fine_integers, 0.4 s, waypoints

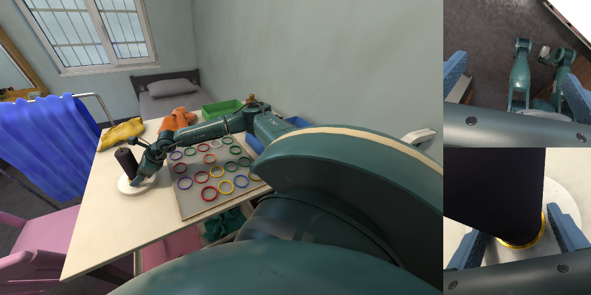R 564 -128 38, 46 54 -70, 76 -64 1, 67. L 351 225 343, 0 0 -100, 0 -100 0, 110. Base. Head -50 41. Camera 84 -65 488, 49 -58 -65, -76 -65 0
56450,-12793,3775,-23906,-11145,-9999,6696,35066,22481,34316,-31416,-1,2,11000,0,0,0,-8675,7111

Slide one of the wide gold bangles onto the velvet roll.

55167,-14304,4975,-23924,-11146,-9990,6693,35065,22488,34336,-31417,-1,0,11000,-3,18,0,-8665,7106
